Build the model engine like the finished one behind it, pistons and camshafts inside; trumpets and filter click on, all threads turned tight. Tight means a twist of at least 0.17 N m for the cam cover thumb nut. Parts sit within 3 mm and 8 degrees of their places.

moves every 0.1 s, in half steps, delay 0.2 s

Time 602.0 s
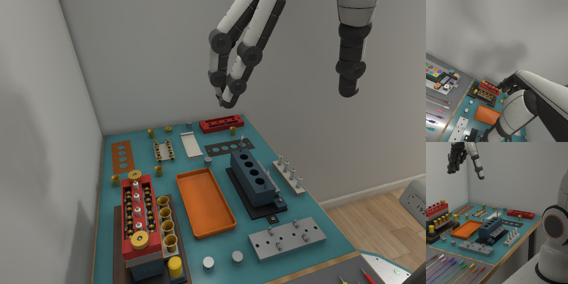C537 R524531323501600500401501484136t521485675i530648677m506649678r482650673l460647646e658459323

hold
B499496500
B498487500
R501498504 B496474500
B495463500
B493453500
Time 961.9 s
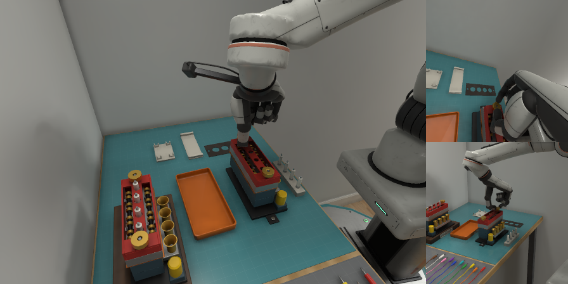C537 R519586375500600501533500594006t519547654i526585657m509564589r486560580l469559572e606497376

R503502497499516498500
R503502497499514498500t512528485i505474484
R503504497499514498500
R503498500500500500500
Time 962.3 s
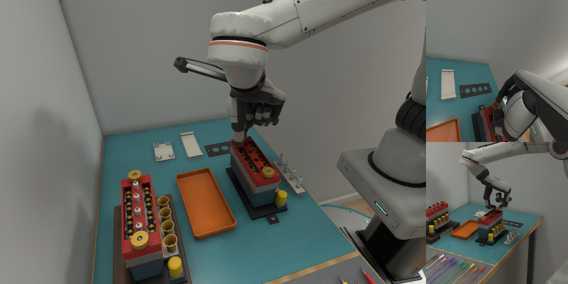C537 R519586375500600501548499588006t519547654i526585657m509564589r485561579l469559572e603499375

R501498502
hold
hold
hold
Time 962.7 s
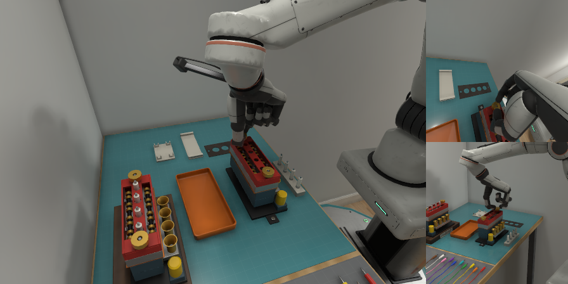C537 R519586375500600501548499588006t520547655i526585657m509564589r485561579l469559572e603499375

Rt511527485i504475485
Rt506513494i502487494
Rt499500500i499500500
Rt499499500i499501500
Rt500498500i500502500
Rt501497500i500502500
Rt501496500i500503500
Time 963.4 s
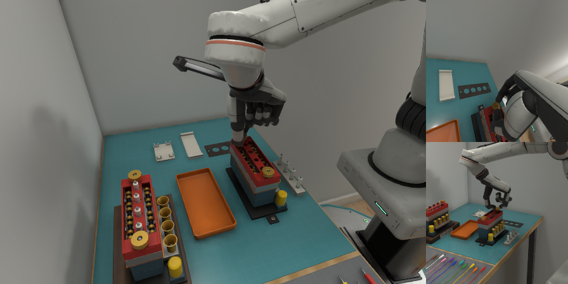C537 R519586375500600501548499587008t519546655i526586657m509564589r485561579l469559572e603499375

Rt502494500i499509500m500499507r500497504l500500503
Rt503496500i498508500m500497510r500497509l500499505
Rt503498500i498504500m500498511r500499506l501497508
Ri499500500m500500508r500500503l501498505
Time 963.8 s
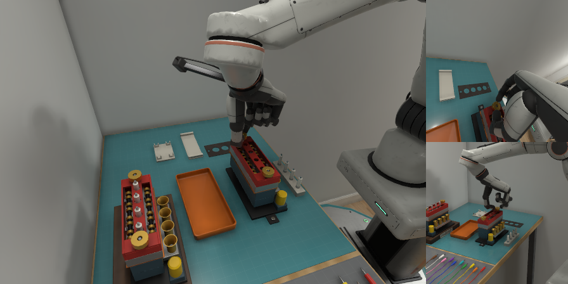C537 R519586375500600501549499587014t520541655i526590657m509563591r485560580l469559573e603499375

Rt501500500m500501505r500500503
Rt501500500m500501503l500500502
Rr500500503l500500502
Rr500500503l501500502
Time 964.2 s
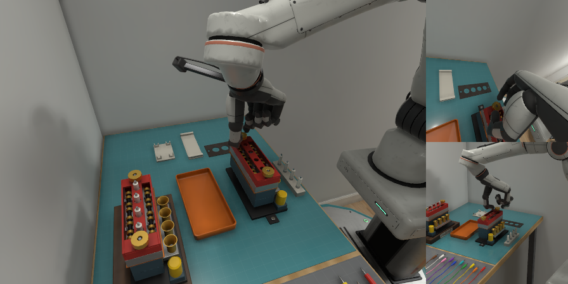C537 R519586375500600501549499587018t523539655i524594657m509562604r486558589l469557580e603499375

R501496502r500500503l501500502
R501494502m500500501r500500503
R501494502r500499502l500499501
hold
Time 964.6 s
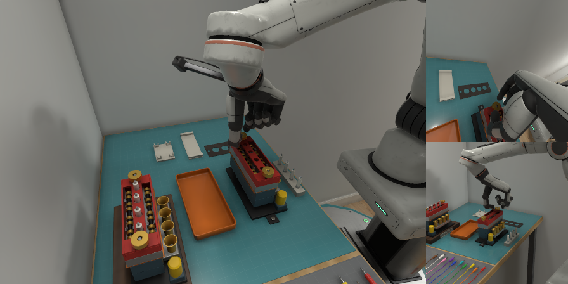C537 R519586375500600501549499587018t524539655i524594657m509562605r486558593l469557584e603499375

Rl501499501
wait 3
R503498500
R504498502
R504498502
hold
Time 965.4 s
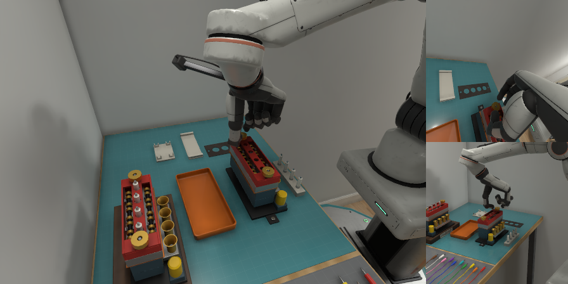C537 R519585375500600501548499587018t524539655i524594657m509562605r486557594l470555585e603499375

hold
R501484502
R501472502
R503478500
hold
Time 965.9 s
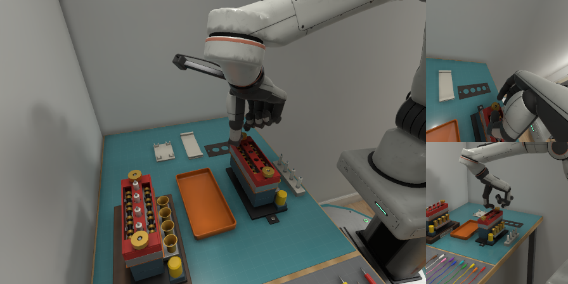C537 R519583375500600500548499588018t524539655i524594657m509562605r486557594l470555585e604498375

hold
hold
R503498503 B499500500
B491499500
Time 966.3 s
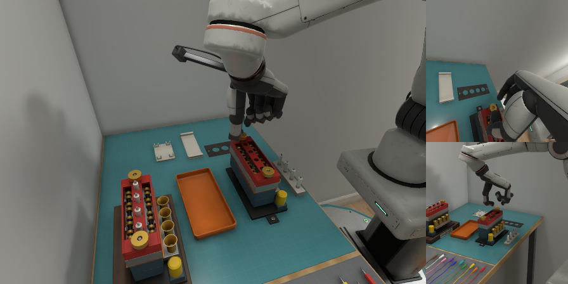C537 R519582375500600501548499587018t524539655i524594657m509562605r486557594l470555585e604498375

B477497500
B461494500
B452493501
B449493501
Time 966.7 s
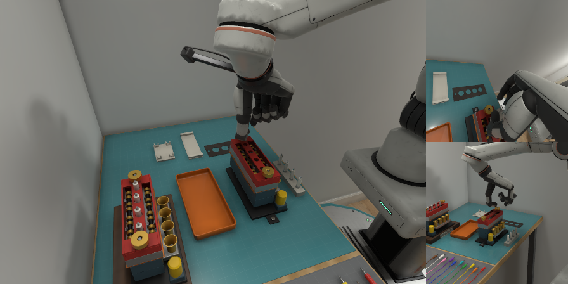C537 R528582377501600501549499587018t524539655i524594657m509562605r486557594l470555585e613498378

B452493500
B460494500
B475496500
B490499500
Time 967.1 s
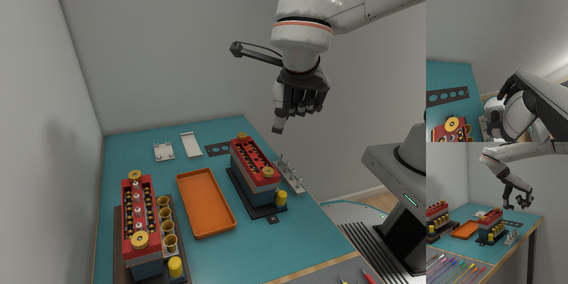C537 R549581384500600501548500588018t524539655i524594657m509562605r486557594l470555585e633498385

hold
hold
hold
hold
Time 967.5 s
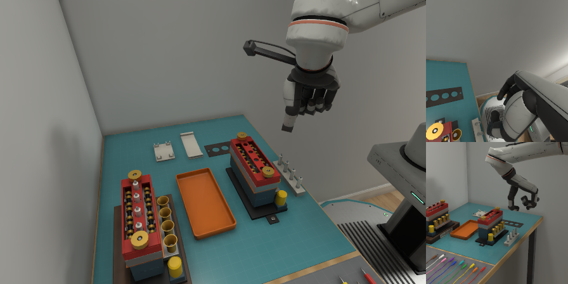C537 R551582384500600501548499588018t524539655i524594657m509562605r486557594l470555585e635498385

R509476495500490500500t501503500i501496500
R514458486500476500500t501505500i501495500
R521470475500454500500i500495500
R526498468503436500500i500496500
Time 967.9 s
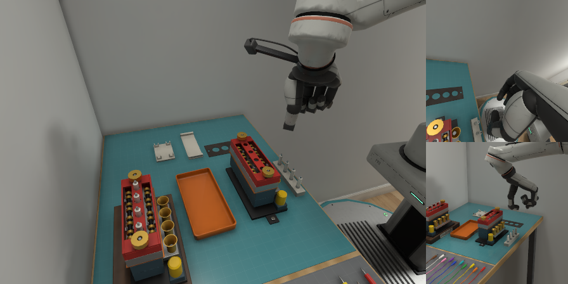C537 R552577383500600500541499591014t524542655i525591657m509562605r486557594l470555585e639496385

R525512467503428500500
R520512471501426502500t499499500i500499500
R517514476500426500500t500502499i501496498m500500499r500500499l500500499
R515514477498428501500t500501500i500499500m499500500r500501500l500500499
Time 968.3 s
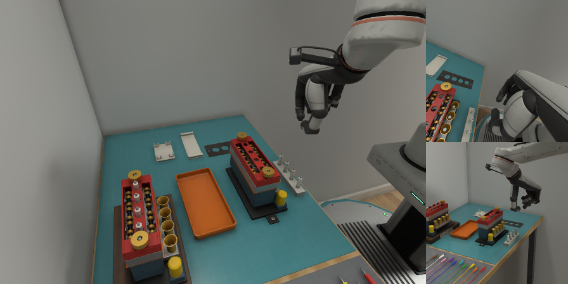C537 R557579376500600502489498599010t525544655i525588657m509562605r486557594l470555585e655491388

R512516477500428503500t500502499i500498499r500500499
R511516478500428503500t500501501i500502501m500500501r500500501l500500501
R509516480500428503500
R508516481500426503500
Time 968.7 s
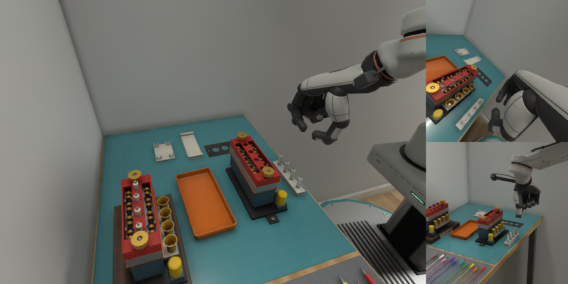C537 R559583371500600503438498579007t525546654i525586656m509562605r486557594l470555584e669488396

R506518482498428504500
R504520483497428503500r500500499
R502518483497434503500
R500516484498438504500
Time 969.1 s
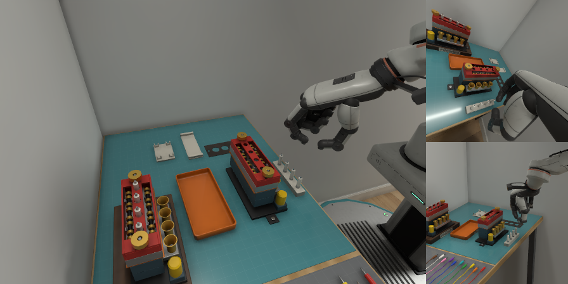C537 R560587366498600502406498533008t525546655i525588657m509562606r486557594l469555585e681488402

R498516488498448504500
R496512493497460503500
R495510494496468501500
R495510494497470503500
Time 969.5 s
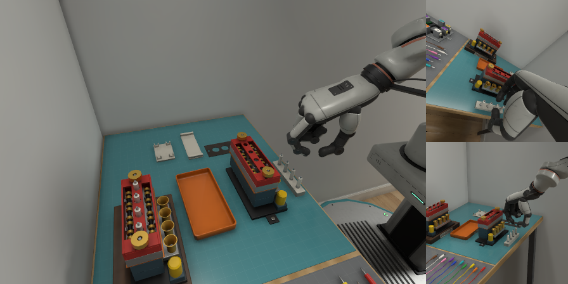C537 R560591363497600501400497493008t525546655i525588657m509562606r486557594l469555585e685489402

R495512497498470501500
R493512495498470501500
R491512495498470501500
R491512495497472500500
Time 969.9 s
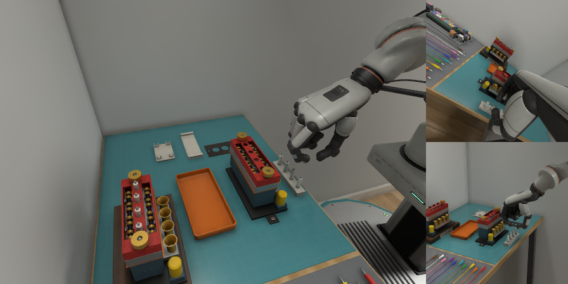C537 R559594361496600499405496470008t525546655i525588657m509562606r486557594l469555585e683489401

R491512495497472500500
R491512495498472501500
R485520491498472501500
R477526488497472500500
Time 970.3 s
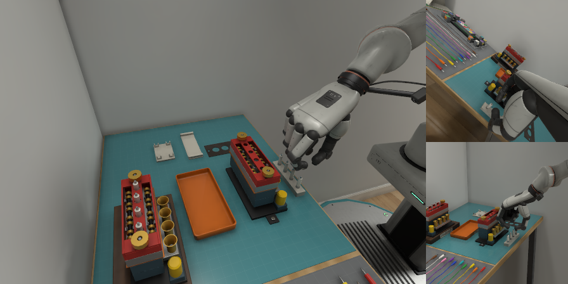C537 R557597359496600499414496450008t525546655i525588657m509562606r486557594l469555585e677488399

R481520492497482500500
R492508499
hold
R501498502498500501500
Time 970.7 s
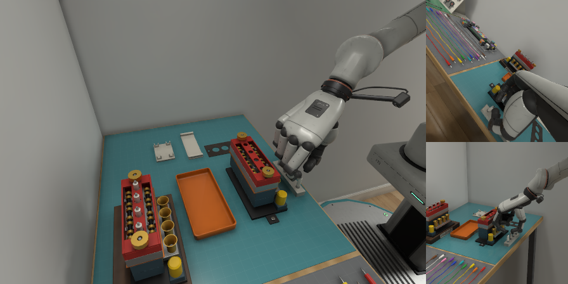C537 R553601357497600497421495438008t525546655i525588657m509562606r486557594l469555585e668488397

hold
hold
hold
hold
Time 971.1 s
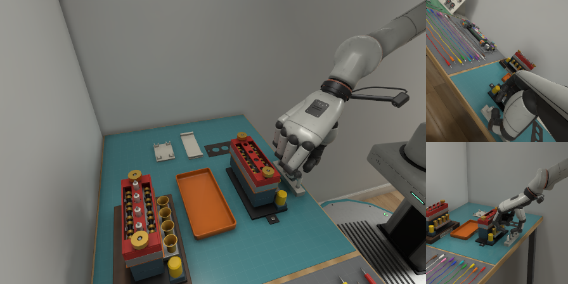C537 R553601357496600496422495438008t525546655i525588657m509562606r486557594l469555585e668488397

hold
R500498500
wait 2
R500514500
R500528500
R500528500
R501518502
R501508502
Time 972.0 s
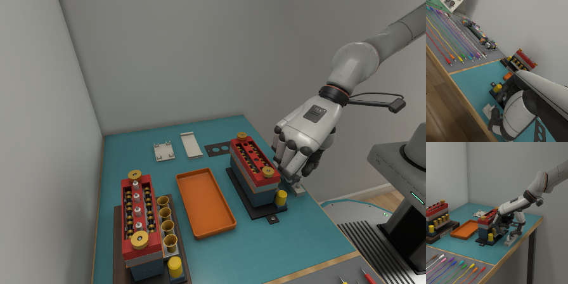C537 R553605357496600496422495438008t525546655i525588657m509562606r486557594l469555585e665489397

R501502502
hold
hold
Rt500505500i500495500
hold
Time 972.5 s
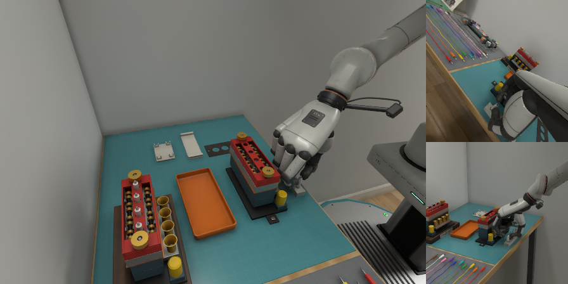C537 R553607357496600496422495438008t525546655i525588657m509562606r486557594l469555585e665489397

Ri500494500
Rt500503500i501494500
Rt500503500i501494500
Rt500503499i501494499
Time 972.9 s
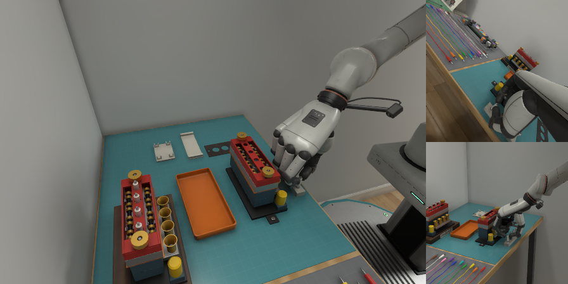C537 R553607357496600496422495438000t525551655i526581657m509562606r486557594l469555585e665489397

Rt500501498i500497498m500500499l501500499
Rt501506496i501494496m500500496r500501497l501501497
Rt501511494i502491494m500499495r500500496l501501496
Ri502490495m500500495r500500496l501501496
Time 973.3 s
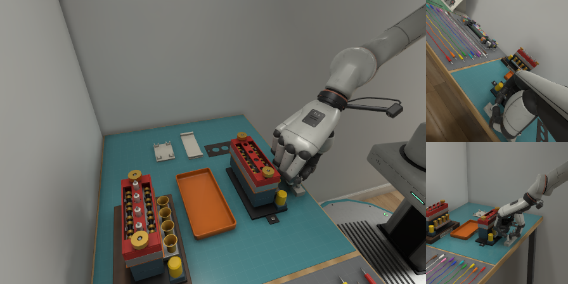C537 R553607357496600496422495438000t525552654i526578656m509562604r486557593l470556584e665489397

R501496502t501511496m500500495r500500496l501501496
R501490502i502490495m500500496r500500496l501501497
R500482500t502511495m500500496r500501496l500500497
R500478500i501489494m500500496r500501496l500500497
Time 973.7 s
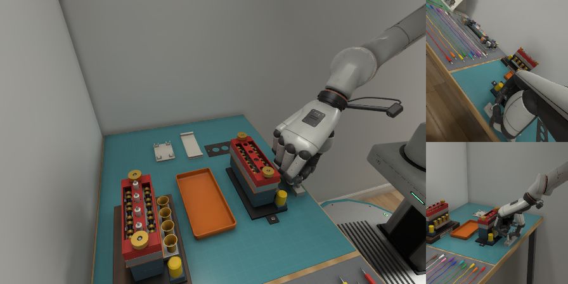C537 R553606357496600496421495438000t524553654i527578656m509562597r486557587l470557578e665489397

R500466500500502500500m500500496r500501496l500501497
R497448500m500500496r500501496l500501497
R486428496500504500500
R468410490500508500500m500501497r499502498l500501498
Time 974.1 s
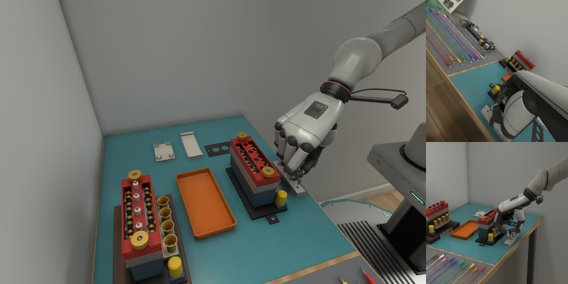C537 R553600357496600496421494439000t524553654i526578656m509562593r486558583l470558575e668488397

R446410482500512500500
R429420476500512500500m500502499r499502499
R422446474500510500500
R424470474500510500500
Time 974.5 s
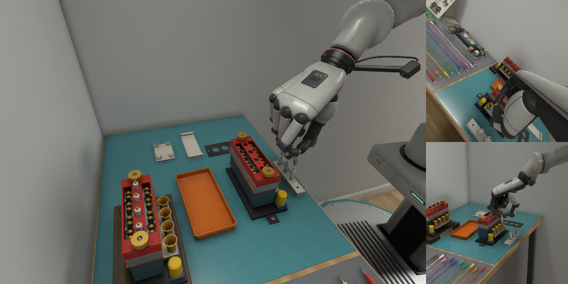C537 R541580353496600497416495445000t524553654i526578656m509563589r486560580l469559573e667488397

R435494478
R457514486500502503500
R476520493500502503500
hold
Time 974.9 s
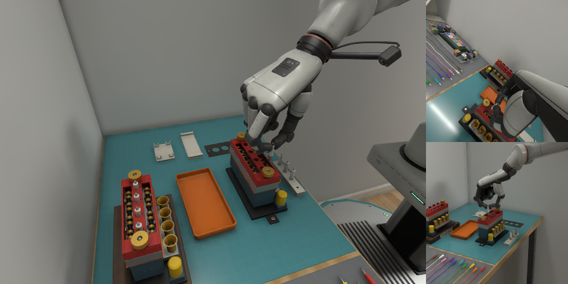C537 R527578349497600498414496449000t524553654i526578656m509564589r485560580l469559573e654491394

hold
hold
hold
hold
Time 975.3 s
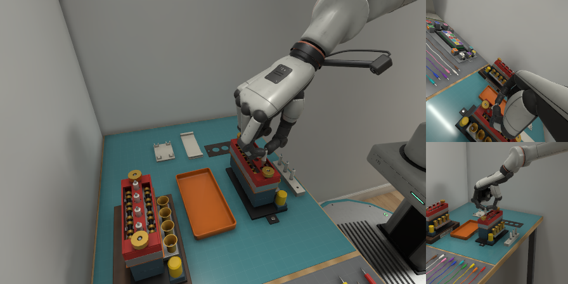C537 R526579348496600498414495450000t524553654i526578656m509564589r485560580l469559573e653491394

hold
R504500502
R504504502
R501508502
R501510502
R501510502
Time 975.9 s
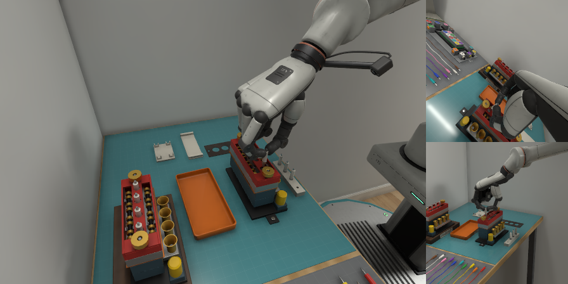C537 R526580348495600497414495450000t524553654i526578656m509564589r485560580l469559573e653491394

R503510503
R503510503
R503510500
R503510500
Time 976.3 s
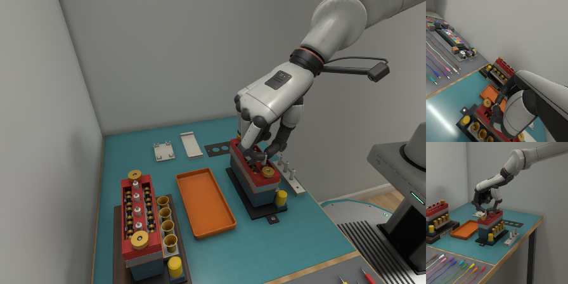C537 R526583349496600498414495450000t524553654i526578656m509564589r485560580l469559573e652491393

R503510500
R501508502
R501508502
R501508502
